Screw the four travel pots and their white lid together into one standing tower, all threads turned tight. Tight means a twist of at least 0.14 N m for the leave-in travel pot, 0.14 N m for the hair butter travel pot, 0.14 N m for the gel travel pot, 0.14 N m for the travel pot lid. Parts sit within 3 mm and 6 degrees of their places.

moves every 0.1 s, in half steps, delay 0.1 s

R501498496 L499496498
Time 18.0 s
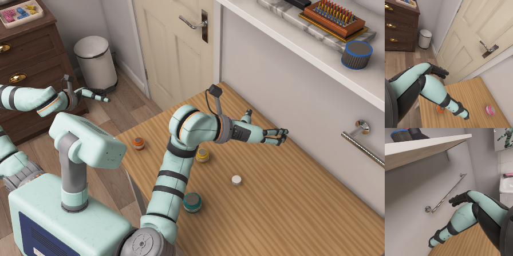C549 R540657385558542570575508434081t513490603i518589604m503590605e486701403 L423696454590539518536457417081t513510603i518411604m503411605e321679435

B500501497
B501505488
R499498498 B501510476
B502514465
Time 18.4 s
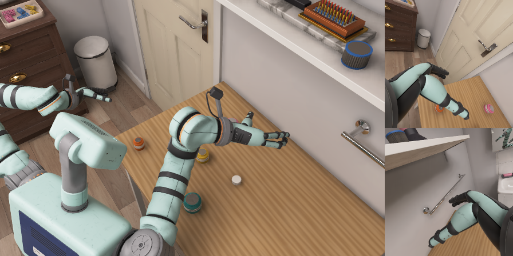C549 R540657381559542569573508432081t513490603i518589604m503590605e487701402 L426696454591539516534457416081t513510603i518411604m503411605e322679437

L497498499 B503518455
B503522445
B503526437
B504528432
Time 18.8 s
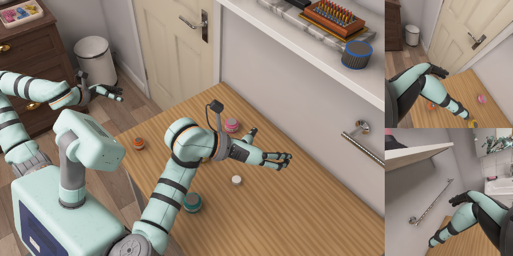C549 R539657366569542559562508422081t513490603i518589604m503590605e490701395 L437696455592539502521457412081t513510603i518411604m503411605e331679452

B505529427
B505530425
B505531424
B505530426
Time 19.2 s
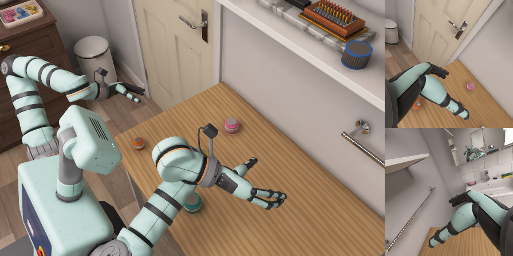C549 R534657343581542542543508410081t513490603i518589604m503590605e492701382 L454696453590539481500457410081t513510603i518411604m503411605e350679473

B505528430
B504526435
B504523442
B503520451
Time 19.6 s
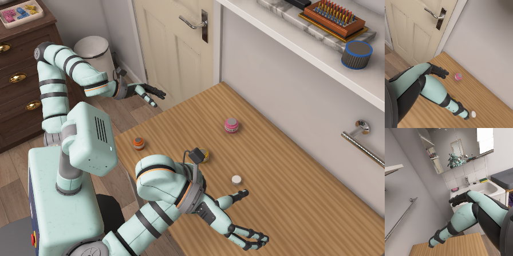C549 R524657323588542524523508403081t513490603i518589604m503590605e491701370 L469696447584539463481457412081t513510603i518411604m503411605e372679489

B502516461
B501512471
B501507483
hold
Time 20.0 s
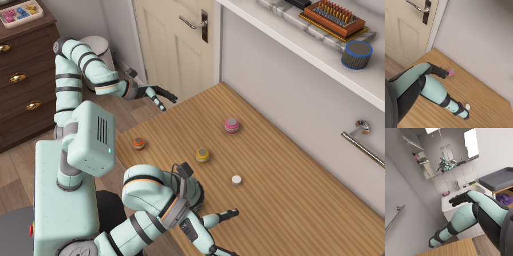C549 R517657314590542514512508401081t513490603i518589604m503590605e489701363 L476696443579539454471457414081t513510603i518411604m503411605e387679496

hold
hold
hold
hold
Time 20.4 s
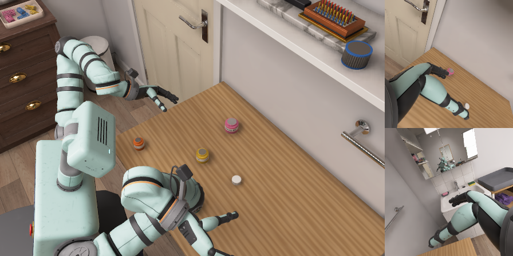C549 R517657313590542514511508401081t513490603i518589604m503590605e489701362 L477696442579539453471457415081t513510603i518411604m503411605e388679497

hold
hold
hold
R495490497 L497490497e497490497
R492476496e493486498 L492476496e486468490
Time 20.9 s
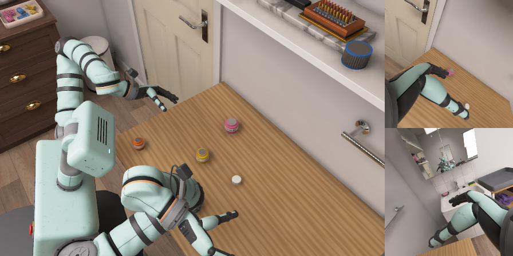C549 R517657313590542514511508401081t513490603i518589604m503590605e489701362 L477696443579539453471457415081t513510603i518411604m503411605e388679497

R490462495501500497500e488474495 L491460497501500497500e476444483
R489452493e484468495 L492450496e470428478
R492446494e483462493 L492444496e471422474
R497450499e484464495 L497448499e475424474
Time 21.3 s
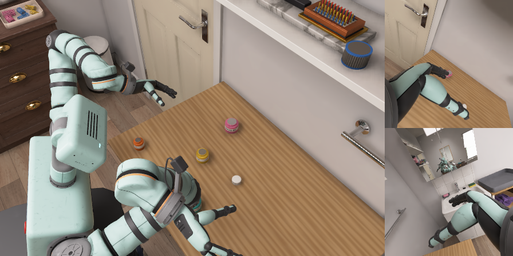C549 R515649313590541514511508401081t513490603i518589604m503590605e486694361 L476688442580538453470458414081t513510603i518411604m503411605e383669494

R502458499500500500500e484472495 L500456500e480430477
R501462497e486474494 L500460500e483432478
R499458498e486470494 L499458498e482430476
R499458498e486468494 L497456499e484430476
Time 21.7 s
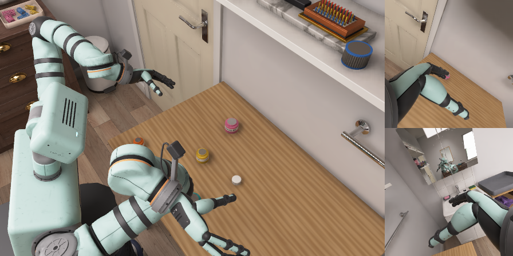C549 R515639313590541513511508401081t513490603i518589604m503590605e483686360 L475678442580539453471457414081t513510603i518411604m503411605e377653489

R499460498e486470494 L497458499e486432477
R501460497e486470494 L499460498e490432476
R501462497e487470493 L501462497e492434475
R502464499e487472493 L502462499e492436475
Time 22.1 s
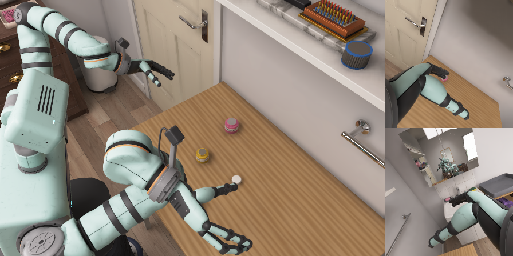C549 R515630313590541514511508401081t513490603i518589604m503590605e479678359 L475669442580539454471458414081t513510603i518411604m503411605e374638483

R504468499501500502500e487476493 L502466499e495438477
R504476499e487484493 L500476500499500503500e499440477
R504490499 L500490500e503462482
R502498499 L499498498
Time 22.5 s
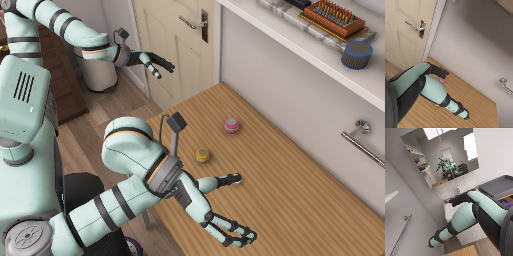C549 R516623313590542513511508401081t513490603i518589604m503590605e476672357 L476662443579539453471457415081t513510603i518411604m503411605e372624478

R502500499
R500496500498500501500
R495494497 L497494499
R492494496 Lt500499501i500501501m500502500
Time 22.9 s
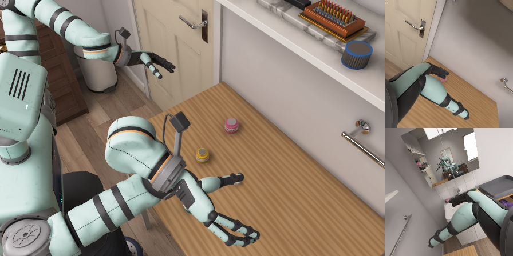C549 R517624313590542513511508401081t513490603i518589604m503590605e476673357 L477663443579539453471457415081t513510603i518411604m503411605e372623477

R496504501498502494500 L495488504500500494500t500493501i500507501m500507500
R501518508496506487500 L499480515500502487500t500491501i500510501e495526529
R507540521486512475500 L501470535500506479500t500492502i500505501m500504500e488558561
R511562536476516464500 L500460561498510467500t500499500i500496499
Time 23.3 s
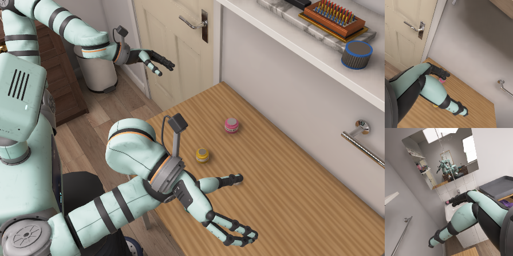C549 R517626314592538510509505401081t513490603i518589604m503590605e476678357 L477661444581536453469458415075t513504604i518418607m503416605e371625481

R513586548462512453500e477708419 L503466589499514456500t500497500i500498499m500505500
R511606555450502449500e450726363 L507482609503518451500i500502499
R509618556441486452500e420702326 L528522600509520457500e511706574
R509622554435472462500e402650302 L552566578516520470500i500503500m500502500e518630530
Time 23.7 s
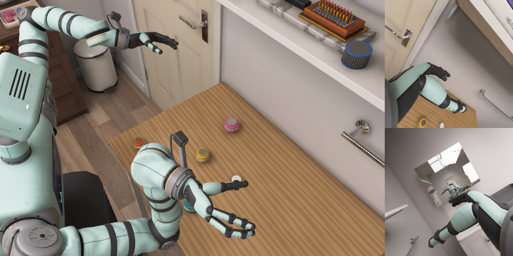C549 R520643324600506496498476403081t513490603i518589604m503590605e471720340 L478654463582511443448471420068t513500605i518419606m503420605e368659503

R503624549435458474500e398592291 L567590540524520484500t500492501i500504501m500503500e538574513
R498622547436446489500e406536295 L574598508529518497500t500500499i500501500m500501500e561554508
R493618550439438505500e421488309 L578602488533518504500t500496500i500502500m500502500
R489614552443434518500e440446330 L577602478537520509500t500503499i500500499m500499500
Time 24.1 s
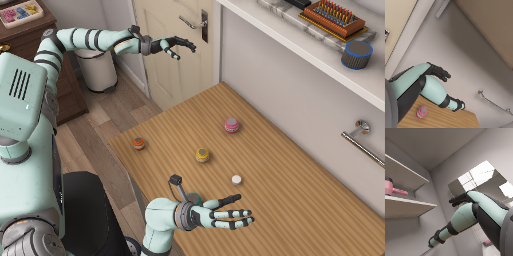C549 R521670337596490527513432428081t513490603i518589604m503590605e450743296 L492673473573511433433491426060t513496605i518423606m503423605e376680507

R485612551449430531500e463416350 L573602471540520515500
R480610550456430541500e490392375 L567602466545520517500
R476610550466432551500e514378405 L564606465552522519500i500499500
R473608548473436559500e534374437 L561608468558524524500
